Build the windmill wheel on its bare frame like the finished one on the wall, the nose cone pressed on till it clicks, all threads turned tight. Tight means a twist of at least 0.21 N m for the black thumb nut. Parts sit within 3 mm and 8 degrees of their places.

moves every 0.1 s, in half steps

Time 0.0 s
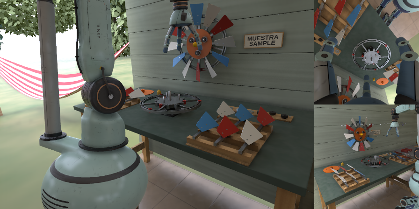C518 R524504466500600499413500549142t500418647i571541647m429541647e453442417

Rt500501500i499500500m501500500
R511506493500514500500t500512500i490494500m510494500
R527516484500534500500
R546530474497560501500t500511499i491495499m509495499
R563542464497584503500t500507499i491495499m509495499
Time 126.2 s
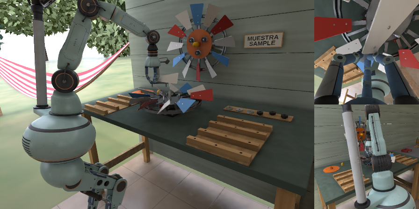C518 R492552530495600500468499405004t500483645i506505644m496505645e417451513

R610502417501538498500
R609504419501536498500
R610504417501536498500
R607506420501536498500
R601514422499534497500
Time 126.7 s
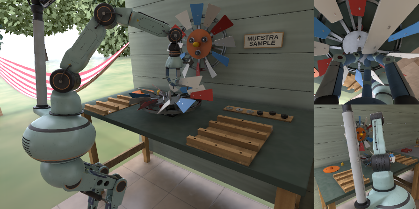C518 R521552508496600503437500422004t500483645i506505644m496505645e438463506

R569544447499524497500
R532572476501512498500
R511572493
R503556499
R500528500499500497500
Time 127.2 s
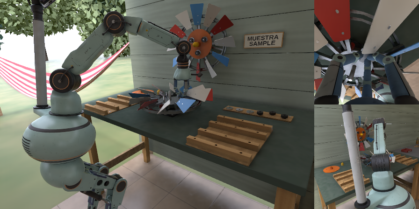C518 R528568503496600504431500428004t500483645i506505644m496505645e449473503

R497510501
hold
hold
hold
R502510501
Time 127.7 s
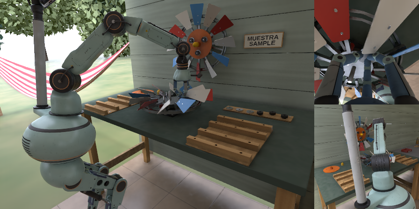C518 R528568503497600503431500428004t500483645i506505644m496505645e449473503

R502518501
R502520501
R500518500
R500520500
R500522500
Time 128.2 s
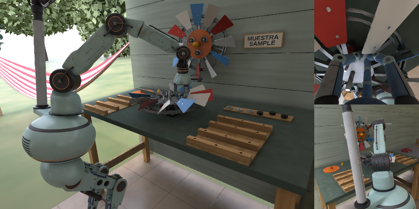C518 R528573503497600503431500428004t500483645i506505644m496505645e451475503

R500514500
hold
R500502500
R500502500498500499500
hold
hold
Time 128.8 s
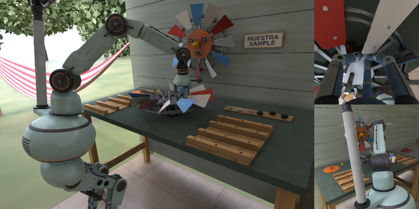C518 R528575503497600503431500428004t500483645i506505644m496505645e451475504

R500500500t500523487i475484479m526483476
Rt500508496i491494494m510493493
Rt500499500i501500500m499500500
Rt500497500i502502500m497502500
Rt500496500i504502500m496502500
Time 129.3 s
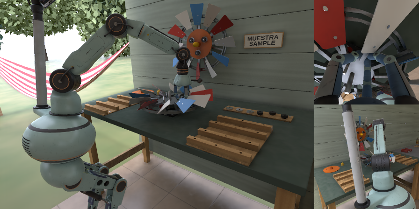C518 R528575503497600503431500428010t500480646i509506645m494506645e451475504

R500498500t500493500i509504501m488506501
R497482503t500493500i509504501m487505501
R496462505t500498501i508504502m489504501
R496434505t500503500
R495416509500496500500t500496501i509505501m491504501
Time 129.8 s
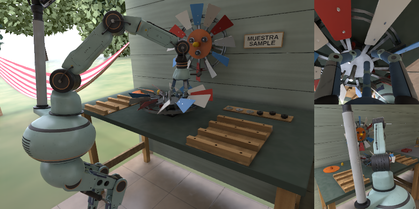C518 R527564504498600503431500427029t500476646i518511646m481512646e448472504

R480424542500480500500t500493500i510505500m491505500
R462448580501462498500
R449472609501448498500
R442490621501442498500
R443500626500440500500m499500500
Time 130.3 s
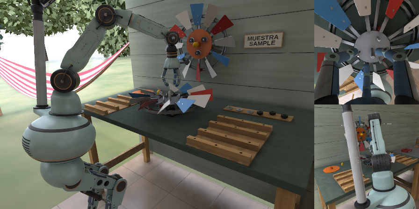C518 R515555529499600502467501406047t500468646i528516646m473516646e437463512

R441502625502440501500
R441502625503440499500
R441500623501442498500
R442500621501442498500
R441500625503440499500
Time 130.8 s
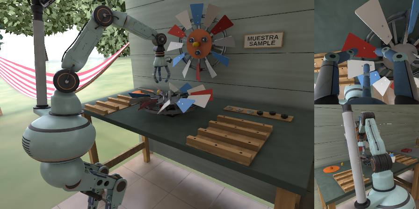C518 R501555560499600501517501401048t500468646i528516646m473516646e429461524

R441500625502440501500
R441502623500442500500
R443502626501440498500
R444500622503442499500
R442500621502442501500
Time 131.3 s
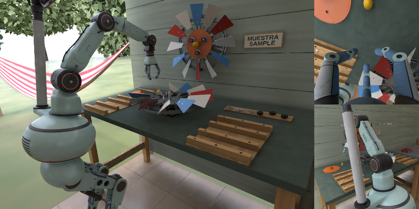C518 R484555597500600500571501430048t500468646i528516646m473516646e425466537

R442502621500442500500
R441502623500440500500
R441502623502440501500
R441506623503442499500
R446514616503446499500
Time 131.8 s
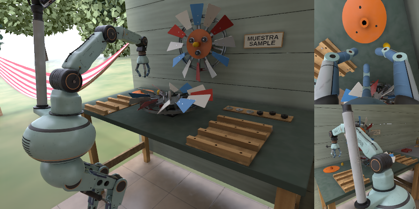C518 R469556627500600500596500474048t500468646i528516646m473516646e423480556

R452540600500452500500
R466568575500464500500
R479586545502478501500
R490586520503490499500
R498574506
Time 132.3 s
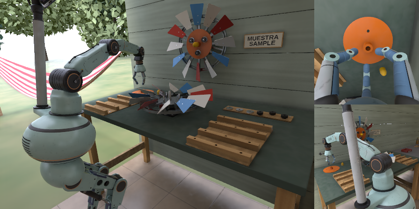C518 R461575645500600500600500503048t500468646i528516646m473516646e421499569

R502554501
R503530499
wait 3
R500500500
hold
hold
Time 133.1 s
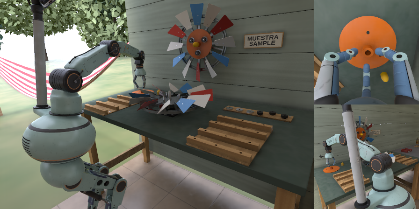C518 R461581645500600500600500503048t500468646i528516646m473516646e422501569

R504520500
R509540499
R507544498
R502534501t500505500i496498500m504498500
R500520500
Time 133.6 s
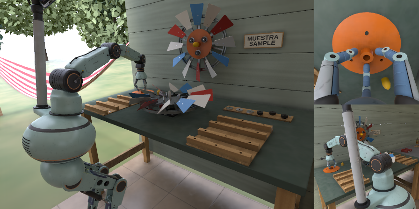C518 R462589645500600500600500503046t500469646i527516646m473516646e423505570

R500508500t500505500i496498500m504498500
R500502500t500505500i496498500m504498500
Rt500505500i496498500m504498500
Rt500505500i496498500m504498500
Rt500505500i496498500m504497500
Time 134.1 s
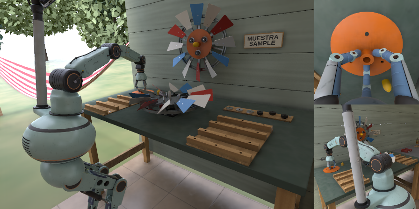C518 R462590645500600500600500503032t500477647i521512646m479512647e423505571

Rt500499500i496498500m504497500
Rt500501500i500499500m500499500
Rt500513494i485491492m515491492
Rt500526487i471483481m528484481
Rt500533480i463479470m537479470
Rt500531481i464479471
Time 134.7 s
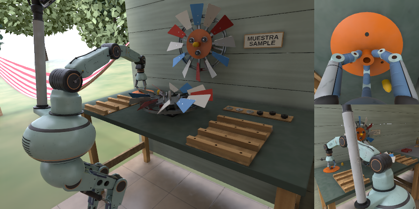C518 R462590645500600500600500503026t500480646i519511646m482511646e423506571

hold
R500494500i464480472
R500478500t500524486i469483479m531481478
R500460500t500521489i473486483m526483482
R500448500
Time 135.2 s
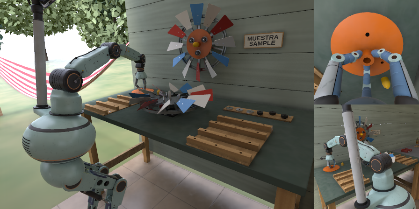C518 R462586645500600500600500503025t500481646i519511646m482511646e423504570

R500444500t500524487i470484480m530481479
R500448500t500527484i467482476m534480474
R500460500t500529482i464480472m536478470
R500478500
hold
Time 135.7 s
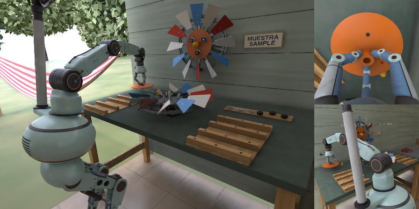C518 R462575645500600500600500503025t500481646i518511645m481511646e422500569

hold
hold
hold
R500470500
R501440498499502502500
R504414489
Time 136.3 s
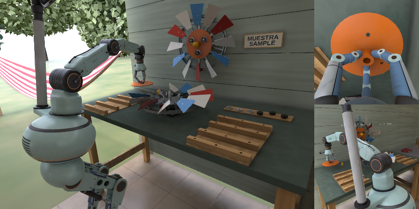C518 R462569645500600500600500502025t500481646i518511645m481511646e422499569

R510408472500504500500
R524420441500506500500
R537444407500506500500
R546472383500506500500
R549490375
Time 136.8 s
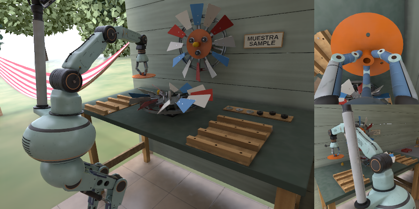C518 R470552626500600500600500497025t500481646i518511645m481511646e422478554

R550496376497504501500
R550498376497506501500
R549498373498506499500
R550496371498504499500
R551496374498504499500
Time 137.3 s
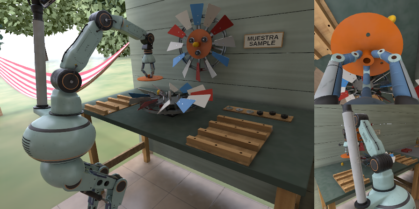C518 R483552591500600500600500493025t500481646i518511645m481511646e423463535

R551498374498506499500
R550498378498506499500i465481473m537479470
R550498376498504499500
R552498372498504499500
R549498375498506499500
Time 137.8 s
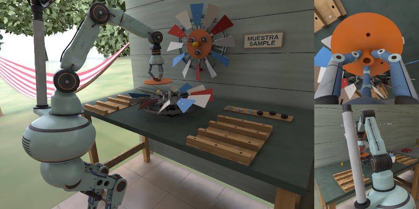C518 R497552557500600500599500489025t500481646i518511645m481511646e425458522

R549498373497506501500
R550498378497504501500
R547500385498504499500
R541502400498504499500
R528516431
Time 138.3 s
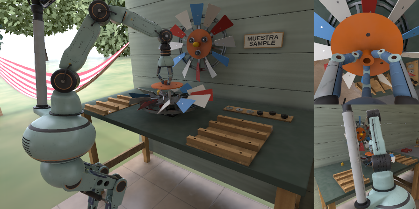C518 R509552525499600500599501484025t500481646i518511645m481511646e430458512

R515528465
R504522489
hold
hold
hold
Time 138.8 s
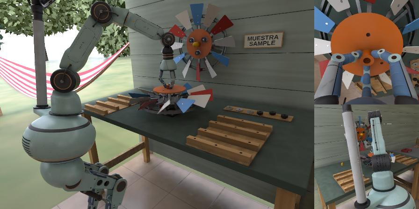C518 R511556520499600499599501484025t500481646i518511645m481511646e433460511

hold
hold
hold
R500508500501500498500
R499516502499500497500
R499518502499500497500
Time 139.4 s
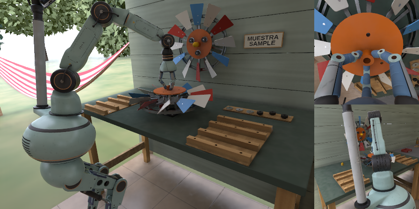C518 R511558520500600499599500484025t500481646i518511645m481511646e433460511

R500518500
R501518498
R500516500
R500516500t499529482m538479469
R500516500
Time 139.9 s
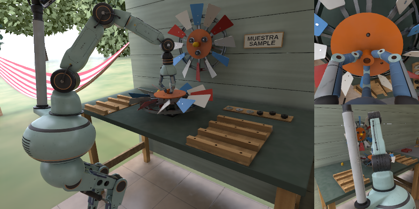C518 R512564520501600499599499484025t500481646i518511645m481511646e435461511

R500518500
R500522500
R500524500
R500520500
R498510499
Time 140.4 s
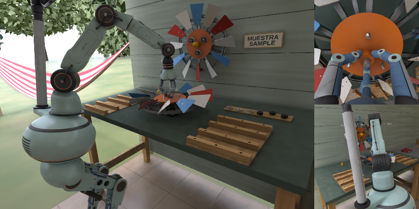C518 R512570520501600499599499484025t500481645i518511645m481511646e437463512

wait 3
R500502500t500515493i480489489m521488488
R500500500t500501500i499500500m501500500
Rt500498500i502501500m498501500
Rt500496500i503502500m497502500
Rt500490500i508504500m493504500
R500498500t500488500i509504500m492504500
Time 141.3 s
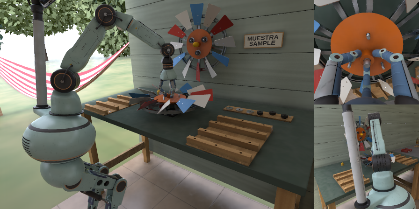C518 R511570520501600499599499484035t500476646i522514646m477513646e437463512

R500482500t500492500i506503500m495503500
R500468500t500497500m498501500
R500464500
R500468500
R500480500
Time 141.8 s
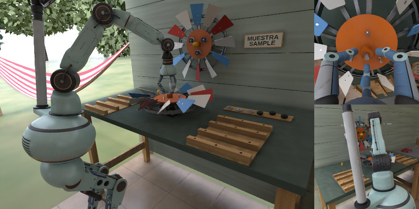C518 R511563520501600499599499484048t500468646i528516646m472516646e434461511

hold
hold
hold
Rt500497501i502501501m498501501
Rt500485504i512507504m487507504
Rt500469505i528516505m472516504
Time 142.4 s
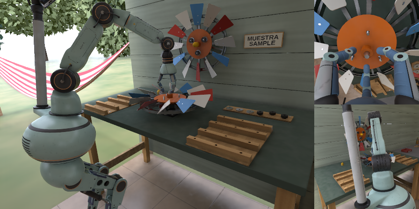C518 R511562520501600499599499484064t500459649i534520649m466520649e434461511

Rt500462501i537521500m463521500
Rt500467497i532518496m468518496
Rt500479496
Rt500488497
Ri503502499m497502499
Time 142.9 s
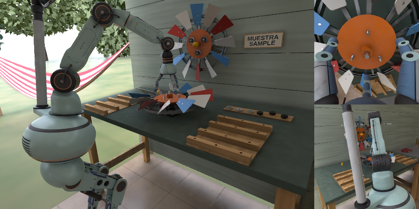C518 R511562520501600499599499484142t500419647i570540647m430540647e434461511

hold
Rt500500499
R500488500t500513500i489494500m511494500
R500468500
R501456498t500512500i490494500m510495500
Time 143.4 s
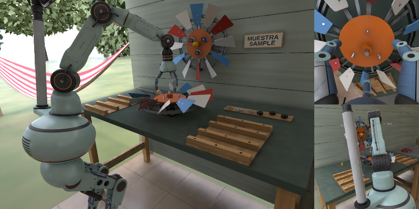C518 R511557520501600499599499484125t500429647i561535647m439535647e433460511

R503458499t500507500i491494500m509495500
R500470500t500506500i490494500m510494500
R499486502t500505500i490494500m509494500
Rt500505500i490495500m509495500
Rt500507500i490494500m509494500
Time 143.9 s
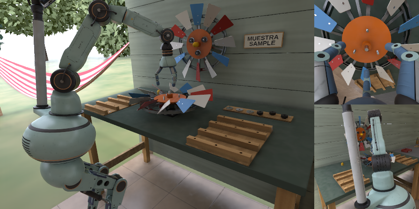C518 R511552520501600499599499484099t500438647i548528647m451528647e431458511

Rt500508500i490494500m510495500
Rt500509500i490494497m510494499
Rt500509500i490494493m510494494
Rt500508500i490494489m510494490
Rt500508500i493496491m510494487
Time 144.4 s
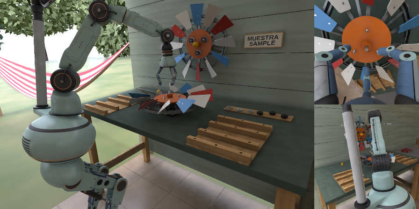C518 R511552520501600499599499484066t500451647i532518638m468519640e431458511

Rt500511493i496498494m504498494 B500498500
Rt500512490i497499496m503498495 B500496500
Rt500511488i498499497 B500493500
Rt500510494i495497497m506497496 B501490500
Rt500499501i500500499m500500499 B501487500
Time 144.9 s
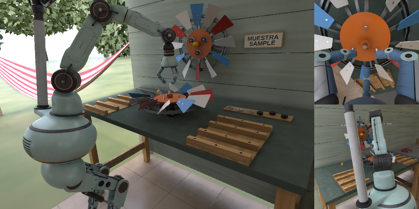C518 R514552518501600499599499484045t500468635i526515632m474515632e433458509

Rt500499500 B501485500
Rt500502497i498499499m502499499 B501483501
Rt500509496i490494495m510494495 B501481501
Rt500500499i501500501m499500501 B501478500
Rt500498500 B501476500
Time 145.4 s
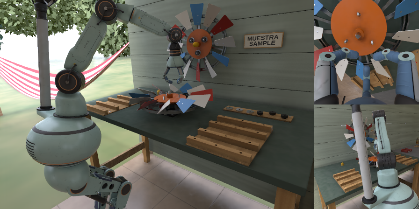C518 R522552512501600499599499484039t500470634i523513631m477513631e441458503

Rt500497499i506504503m494504503 B501474500
B501472501
Ri501501500 B501470501
B502468500
B502466500
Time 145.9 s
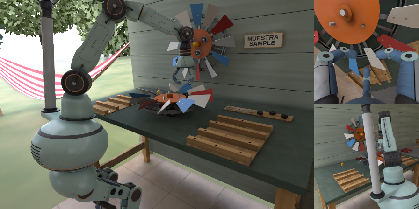C518 R535552501501600499599499484047t500468633i527516633m473516633e453458493

B502465501
B501465501
B501464500
B502462500
B502461501
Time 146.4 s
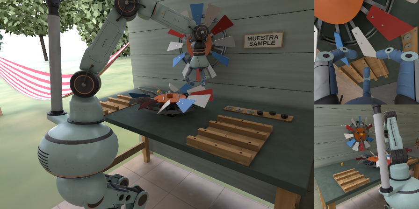C518 R550552489501600499599499485047t500468633i528516633m473516633e468458480

B502461501
B502461501
B502461500
B502460500
B502460501
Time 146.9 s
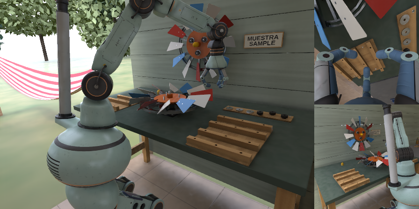C518 R567552475501600499599499485047t500468633i528516633m473516633e485458466

B502461501
B502461500
B502462500
B502462501
B502464501
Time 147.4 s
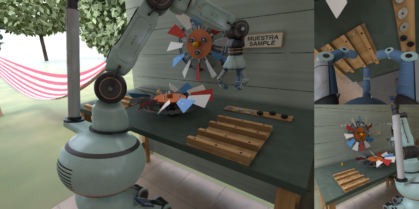C518 R583552463501600499599499485047t500468633i528516633m473516633e501458453

B501465501
B501467500
B502468500
R500500500 B502469500
B501470501
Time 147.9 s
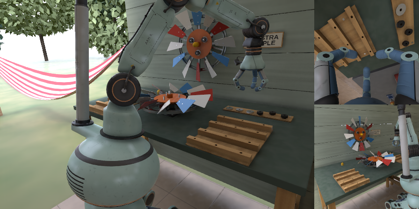C518 R597552452501600499599499485047t500468633i528516633m473516633e515458442

B501472501
B501475500
B501478500
B501480500
B501482501
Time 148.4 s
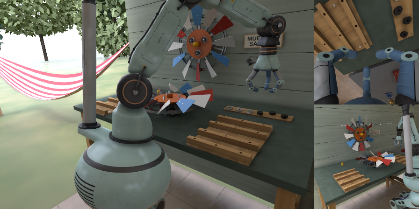C518 R607552444501600499599499485047t500468633i528516633m473516633e526458434

B501484501
B501487500
B501490500
B500492500
B500494500
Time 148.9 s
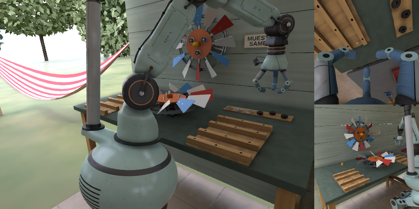C518 R612552440501600499599499485047t500468633i528516633m473516633e531458429

hold
hold
hold
hold
hold
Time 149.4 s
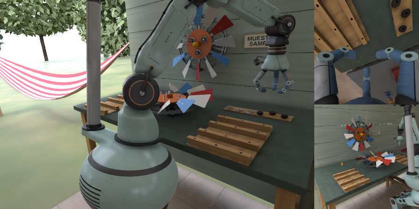C518 R612552440501600499599499485047t500468633i528516633m473516633e532458429

R495502524500484500500
R487502551500466500500
R481502580500448500500
R478504600499432502500
R475506614499422502500
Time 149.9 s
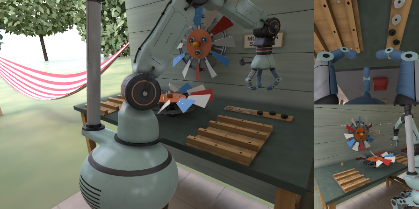C518 R608553459500600498595500531047t500468633i528516633m473516633e530459434

R471506624502418501500
R469506623502418501500
R470506626502416501500
R472510622502418501500
R473516618502420501500
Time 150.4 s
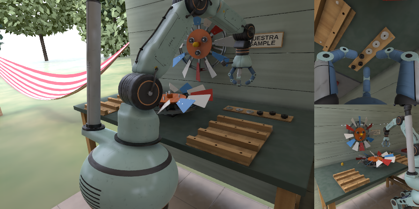C518 R600555493501600499546501589047t500468633i528516633m473516633e531464447

R475534606502428501500
R481556587502440501500
R485574563502456501500
R490586539502474501500
R496588518502488501500
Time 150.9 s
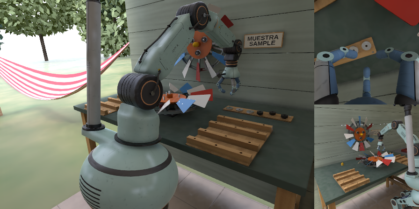C518 R596573511500600499504501600047t500468633i528516633m473516633e535476459

R498580506
R499568502
R500548500501500498500
R501526498
hold
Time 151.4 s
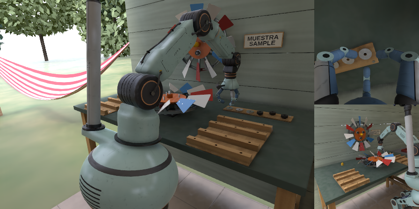C518 R596586511500600500503500600047t500468633i528516633m473516633e538482462

R500500500
hold
R500500500
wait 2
R504520500
R508538496
R506540496
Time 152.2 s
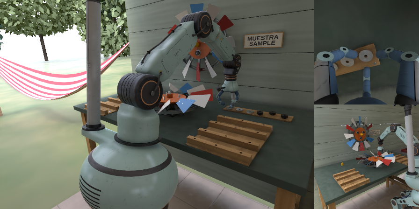C518 R597590511500600500504500600047t500468633i528516633m473516633e539484463

R503528499t500504500i496497500m504497500
R500514500
R500506500i496497500m504497500
Rt500506500i496498500m504498500
Ri496498500m504498500
